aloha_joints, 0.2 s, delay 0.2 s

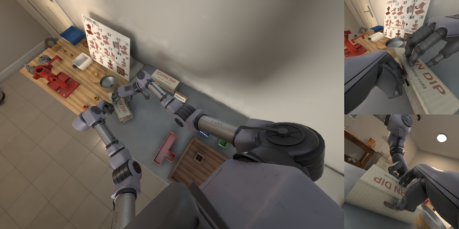R joints 39 -6 54 68 -69 -81, 641 16 912, 20 59 -79, 25 74 62, 47, tips 15 16 124, 23 78 125, 5 79 125, -14 79 121, -35 79 109. L joints 34 -10 67 18 -68 -3, 647 77 888, -11 -40 -91, -97 22 2, 0, tips 21 -44 80, 20 -48 125, 5 -43 75, -11 -40 66, -27 -38 59. Torso joints 500. Base. Camera 199 -34 1585, 24 -20 -95, -65 -76 0
[0.587, -0.178, 1.178, 0.315, -1.190, -0.053, 0.00, 0.021, -0.044, 0.080, 0.020, -0.048, 0.125, 0.005, -0.043, 0.075, -0.011, -0.040, 0.066, -0.027, -0.038, 0.059, 0.678, -0.109, 0.940, 1.190, -1.212, -1.414, 0.49, 0.015, 0.016, 0.124, 0.023, 0.078, 0.125, 0.005, 0.079, 0.125, -0.014, 0.079, 0.121, -0.035, 0.079, 0.109, 0.500, 0.000, 0.000, 0.000]

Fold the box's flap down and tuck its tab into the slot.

[0.553, -0.141, 1.215, 0.444, -1.139, -0.129, 0.00, 0.021, -0.045, 0.080, 0.021, -0.052, 0.126, 0.005, -0.044, 0.075, -0.012, -0.040, 0.067, -0.027, -0.038, 0.059, 0.650, -0.153, 1.025, 1.021, -1.209, -1.298, 0.48, 0.015, 0.017, 0.124, 0.023, 0.078, 0.125, 0.005, 0.079, 0.125, -0.014, 0.078, 0.121, -0.034, 0.079, 0.109, 0.500, 0.000, 0.000, 0.000]
